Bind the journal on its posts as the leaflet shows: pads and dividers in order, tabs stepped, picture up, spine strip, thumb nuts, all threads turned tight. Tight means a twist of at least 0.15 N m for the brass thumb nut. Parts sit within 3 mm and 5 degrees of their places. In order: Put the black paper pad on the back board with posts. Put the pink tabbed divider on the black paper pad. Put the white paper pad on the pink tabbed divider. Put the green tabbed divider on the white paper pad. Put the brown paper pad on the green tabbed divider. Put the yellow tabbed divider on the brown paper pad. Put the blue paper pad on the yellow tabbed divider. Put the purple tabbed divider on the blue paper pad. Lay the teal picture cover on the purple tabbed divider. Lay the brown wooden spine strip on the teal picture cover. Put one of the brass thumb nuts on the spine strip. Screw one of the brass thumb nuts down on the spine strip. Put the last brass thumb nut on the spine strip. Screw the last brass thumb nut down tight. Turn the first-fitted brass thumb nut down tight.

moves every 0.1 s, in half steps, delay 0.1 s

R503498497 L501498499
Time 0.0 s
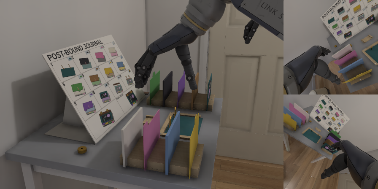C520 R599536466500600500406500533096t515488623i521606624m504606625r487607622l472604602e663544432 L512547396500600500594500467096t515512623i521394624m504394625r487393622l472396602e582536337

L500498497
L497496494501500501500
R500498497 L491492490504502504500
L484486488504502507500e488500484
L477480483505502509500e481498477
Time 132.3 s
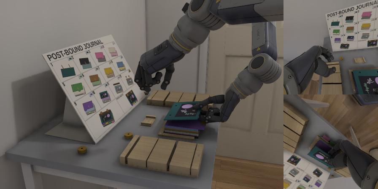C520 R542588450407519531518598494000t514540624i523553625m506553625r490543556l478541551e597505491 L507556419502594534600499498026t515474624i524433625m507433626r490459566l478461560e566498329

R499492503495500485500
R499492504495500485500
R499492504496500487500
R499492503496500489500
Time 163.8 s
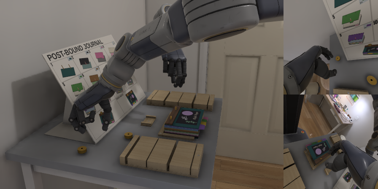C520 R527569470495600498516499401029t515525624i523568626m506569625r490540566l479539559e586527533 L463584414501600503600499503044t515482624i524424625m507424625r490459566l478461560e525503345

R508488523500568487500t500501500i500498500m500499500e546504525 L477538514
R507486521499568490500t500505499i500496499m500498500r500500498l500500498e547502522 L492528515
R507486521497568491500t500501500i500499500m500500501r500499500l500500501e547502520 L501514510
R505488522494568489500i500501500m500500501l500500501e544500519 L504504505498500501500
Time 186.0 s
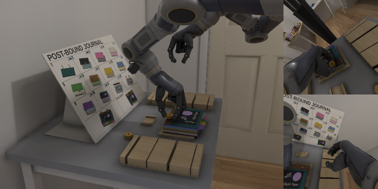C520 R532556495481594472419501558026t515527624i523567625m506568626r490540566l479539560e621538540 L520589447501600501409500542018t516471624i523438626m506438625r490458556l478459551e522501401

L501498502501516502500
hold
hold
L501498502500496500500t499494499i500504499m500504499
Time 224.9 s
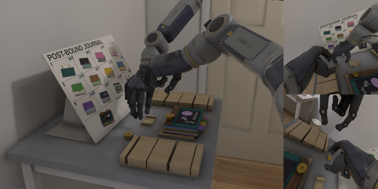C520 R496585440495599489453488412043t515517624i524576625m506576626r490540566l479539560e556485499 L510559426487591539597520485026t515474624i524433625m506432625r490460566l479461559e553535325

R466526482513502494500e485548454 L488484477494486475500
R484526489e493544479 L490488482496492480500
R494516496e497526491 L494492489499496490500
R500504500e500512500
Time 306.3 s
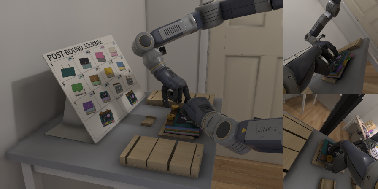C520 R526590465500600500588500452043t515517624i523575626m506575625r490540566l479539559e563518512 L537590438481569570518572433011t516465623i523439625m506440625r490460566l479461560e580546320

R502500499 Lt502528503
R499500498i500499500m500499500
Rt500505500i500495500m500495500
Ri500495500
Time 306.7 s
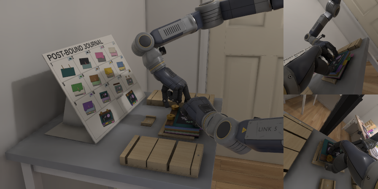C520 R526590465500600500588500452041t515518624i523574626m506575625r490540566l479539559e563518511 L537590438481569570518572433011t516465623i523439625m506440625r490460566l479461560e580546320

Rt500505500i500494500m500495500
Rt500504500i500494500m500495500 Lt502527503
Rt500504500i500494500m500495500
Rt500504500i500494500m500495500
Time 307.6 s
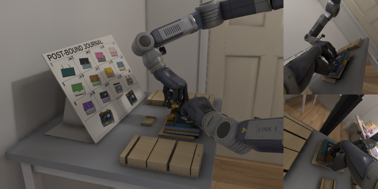C520 R526590465500600500588500452020t515528624i524563626m506563625r490540566l479539559e563518511 L537590438481569570518572433011t515465623i523439625m506440625r490460566l479461560e580546320

Rt501512497l501500497
R500500500500518500500i499492498m500494498r500500497
R500498500500546500500r500500497l501501497
R502498499500564500500t501512497i498492498m500493498e536510551
R502500499500568500500t502513496i498491497m499492497r500500497l500500498 Lt502525503
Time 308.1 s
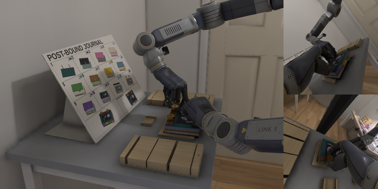C520 R526590465500600500579500438018t514529624i525562626m506564625r491540562l480539556e565520515 L537590438481569570518572433011t515465623i523439625m506440625r490460566l479461560e580546320

R500500500499568503500t504515496i498491497m499492497r499500497l500500498
R500500500499568503500t504511497i498493498m500494498e551510553
R500498500500550500500t505512497i498492498r500501498l500501498
R500498500500522500500t505511497i498493498
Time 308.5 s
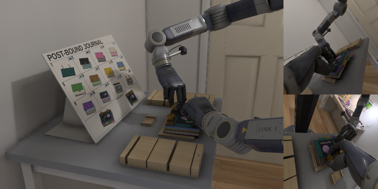C520 R526590465500600500538500407017t513529624i525561626m506562625r490540558l479540553e576522527 L537590438481570569518572433011t515465623i523439625m506440625r490460566l479461560e580546320

Rt505513496i498492497m499493497l500501499 Lt503524504
Rt505515496i498491497r499501499
Rt504516496i498490497m500492497l500501499 Lt502524503
R503500501500518500500t504516495r500501499 Lt502525503
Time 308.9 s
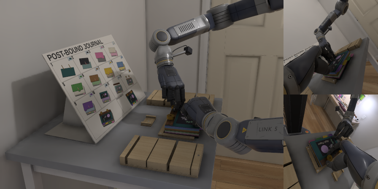C520 R526590465500600500528500404017t515529624i524561626m506562625r490541557l479541551e578522529 L537590438481570569518572433010t515464624i523439625m506440625r490460566l479461560e580546320

R503500501500546500500r500502499
R503500501500564500500e546500537 Lt501526503
R503500501500568500500t505513496i497491497m499493497
R500500500500568500500t505512497i498492497m499494497 Lt501527503
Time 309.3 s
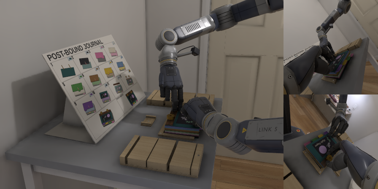C520 R526590465500600500499500400017t514530624i525561626m507562625r490543556l478542551e584523534 L537590438482570569518572433010t515464624i523439625m506440625r490460566l479461560e580546320

R498500501501570502500t505513496m500492497e532478527 L501516497
R497500503501552502500t504515496i498493498m500491497
R497500503500522500500t501515495m500490496 Lt501527502
R497500503500506500500i498493498 Lt501528502
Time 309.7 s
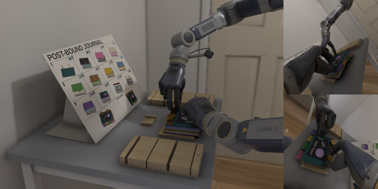C520 R526590465500600500454500411016t518530624i524559625m506563625r490543556l478542551e591519539 L538590438481570569518572433010t515464624i523439625m506440625r490460566l479461560e580546320

hold
hold
R497500505503516501500
R499500504503542501500e507486508
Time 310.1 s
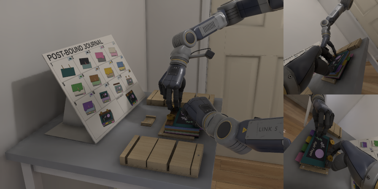C520 R526590465501600499452500412016t518530624i524559625m507563625r490543556l478542551e592519540 L538590438481570569518572433011t514465623i523439625m506440625r490460566l479461560e580546320

R499500503502554499500e521518506 Lt501528503
R497500503500536500500
R497500505501514502500
Rt500515496
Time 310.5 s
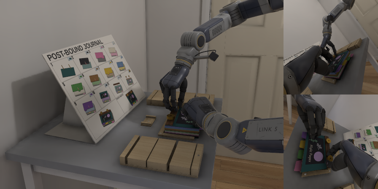C520 R526590465501600499428500430016t517530624i524559625m507564625r490543556l478542551e595521541 L538590438481569570518572433011t514465623i523439625m506440625r490460566l479461560e580546320

Lt501527503
Rt500511497i499495498m499492497
Rt500504499i500498499m500497499 Lt501526504
Rt500499500i500501500m500501500
Rt500498500i500502500m500502500
Rt500497500i499503500m500503500
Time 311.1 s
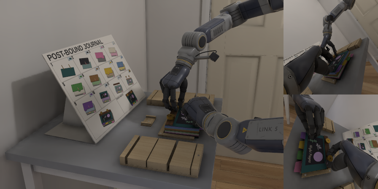C520 R526590465500600499427499431018t517529624i525560625m507565625r490543556l478542551e595522541 L538590438481569570518572433010t514465624i523439625m506440625r490460566l479461560e580546320

Rt500496500i499504500m500504500
Rt499490500i501515500m500509500r500498504l500499503
Rt499493500i500516499r500499503 Lt501527502
Rt499495500i499514499r500498506l501498506
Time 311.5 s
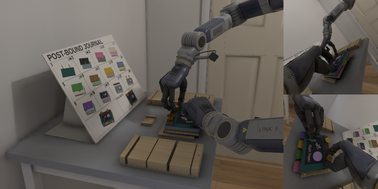C520 R526590465500600500427500431030t517523624i524567625m507570625r490543557l478541551e595521541 L538590438482570569518572433010t514465624i523439625m506440625r490460566l479461560e580546320

Ri499504500r500499504l500499503
R502500499500496500500t499499500i499497500r500500504 Lt501527503
R502500499502472499500r500500502l500500502
R502500499502448499500i500497500r500500502 Lt501527503
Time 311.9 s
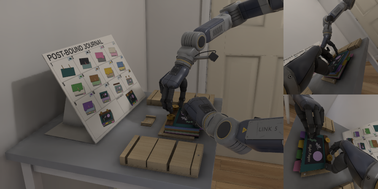C520 R526590465500600500428500430043t516519624i524578625m507575625r490541563l478540556e595521541 L538590438482570569518572433010t515465623i523439625m506440625r490460566l479461560e580546320

R500500500500436500500i500498501r500500502
R500500500500424500500r500500502l501500502e482546472
R503500497499412498500i500498500r500499501 Lt501528503
R504502499499406498500
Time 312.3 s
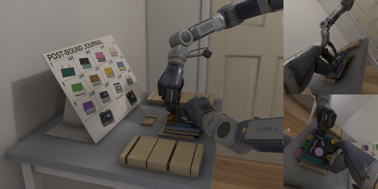C520 R526590466500600501468501405042t515518624i523575626m507575625r490541565l478539558e591524538 L538590438482570569518572433010t515465623i523439625m506440625r490460566l479461560e580546320

R502502499500404500500
R500500500500402500500i500501500e420484438
R500500500500400500500
R499500498500400500500e423474420
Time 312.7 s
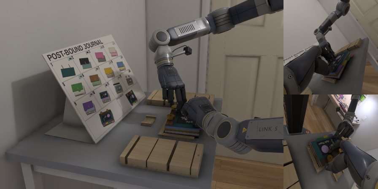C520 R526590465500600500539500408041t515518624i523574625m507574625r490540566l479539559e577525526 L538590438482570569518572433010t514465623i523439625m506440625r490460566l479461560e580546320

R500500500501404502500e432466423
R500498500503436501500
R502498499502476499500
R503500501
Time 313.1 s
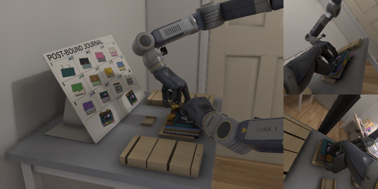C520 R526590465500600500587500450042t515518624i523575625m507575625r490540566l479539559e563519512 L538590438482569570518572433010t515465623i523439625m506440625r490460566l479461560e580546320

hold
Lt501527503
hold
hold
hold
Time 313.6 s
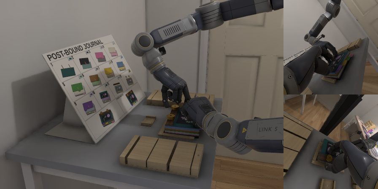C520 R526590465500600500588500452042t515518624i523575625m507575625r490540566l479539559e563519511 L538590438482569570518572433010t515465623i523439625m506440625r490460566l479461560e580546320

R500500500
hold
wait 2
R504500501t500504500i500496500m500496500 Lt501526503
Ri500495500m500495500
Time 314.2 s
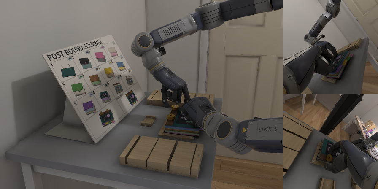C520 R526590465500600500588500452041t515518624i523575625m507575625r490540566l479539559e563519511 L538590438482569570518572433010t515465623i523439625m506440625r490460566l479461560e580546320

R502500499t500504500i500495500m500495500
Rt500504500i500495500m500495500
Ri500495500m500495500
Rt500504500i500495500m500495500
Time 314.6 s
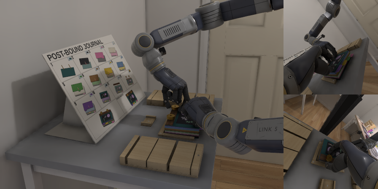C520 R526590465500600500588500452029t515524624i523568625m507568625r490540566l479539559e563519511 L538590438482570569518572433010t515465623i523439625m506440625r490460566l479461560e580546320

Rt500504500i500495500m500495500
Rt500504500i500495500m500495500
Rt500504500i500499500m500495500
Rt500501500i500499500m500499500 Lt501525503
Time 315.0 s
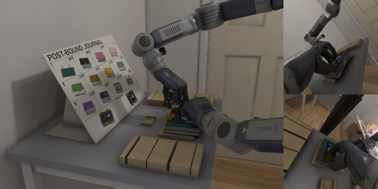C520 R526590465500600500588500452020t515527624i524563626m507562626r490540566l479539559e563519511 L538590438482570569518572433010t515465623i523439625m506440625r490460566l479461560e580546320

Rt500507498i499496498m499497498r500500499l500500499
Rt501513496i499492497m499494496r500500497l500500497
R501500502500504500500t501516495i499491497m499491496
R501500502500528500500t501513496i499493498m500492496r500500497l501500497
R502498499501556502500t501510497m500492497r500500497e530508545
R500498500501568502500t503512497r500500497l501501498 Lt501525504
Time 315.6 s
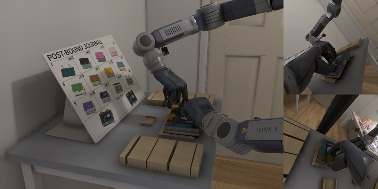C520 R526590465501600500580500440019t513529624i524562625m507564626r490540562l479539556e564520513 L538590438482570569518572433010t515465623i523439625m506440625r490460566l479461560e580546320

R500500500498570501500t505515496m498488495r500500497l500500498
R497500499499570503500t507516496l500500498e549514553
R495500497501566502500t506516496i499494498m498487495r500501497l500500498 Lt501525503
R492500496499544503500l500501498
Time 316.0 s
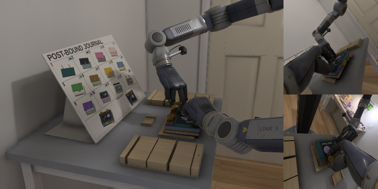C520 R527590466501600500541500409019t509529624i523558624m509568627r490540559l479540553e575523525 L538590438481570569518572433010t514464624i523439625m506440625r490460566l479461560e580546320

hold
R488500496 Lt502526503
Rr499501499l500501499
Ri500499500
Rt502508498i500503501m497490496r500500501l500500501 Lt502526502
Rt501497500i501512502m498499498r500499506l501499503 Lt503527502
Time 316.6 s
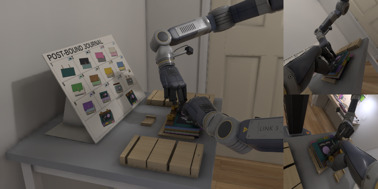C520 R528590466501600500529499404017t514530624i523556624m509568627r490541556l478542551e579524528 L538590438481570569518572433010t513464624i523439625m506440625r490460566l479461560e580546320

Rt500489501i501517502m498506498r500499505l501498507
Rt500488501i501514501m498507498
R493500498501502502500t499488500m497504498r500500502
Rt499491500r500500502l500500502
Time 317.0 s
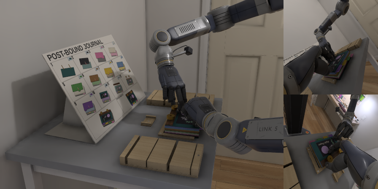C520 R526590465501600500529500404038t516522624i524573626m509577626r490540562l479539558e578524528 L538590438481570569518572433010t515465623i523439625m506440625r490460566l479461560e580546320

Rt499493500m497498499r500500502
Rm496496499r500500502
R496492499t500502500r500500502
R496482499t500504500m497494499r500500502 Lt501527503
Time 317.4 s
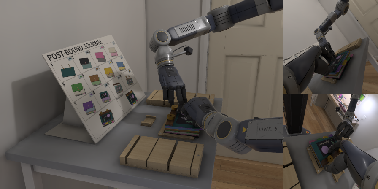C520 R527590465501600500529500404048t515514624i524575626m507579625r490540565l479539559e578524528 L538590438481570569518572433010t515465623i523439625m506440625r490460566l479461560e580546320

R498470494500504500500m499497500
R499466484500506500500m501500501e492480503
R490478457500516500500m502501501e482486491
R481494430500524500500e476496478
